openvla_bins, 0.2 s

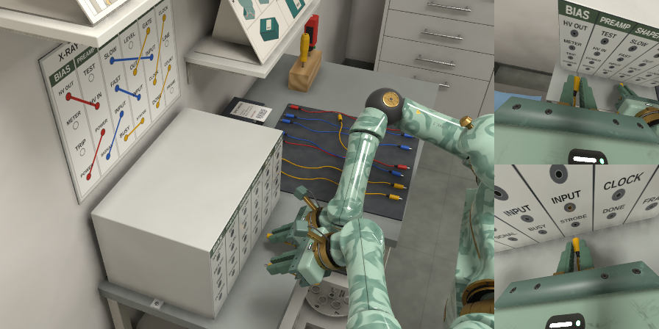R 72 176 1337, -71 30 64, 38 -60 70, 12. L 58 205 1100, -71 30 63, 38 -59 71, 12. Base. Camera 1891, 0 -76 -65

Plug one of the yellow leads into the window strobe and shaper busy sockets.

125 126 130 128 127 129 1 128 128 128 128 128 128 1 128 128 128
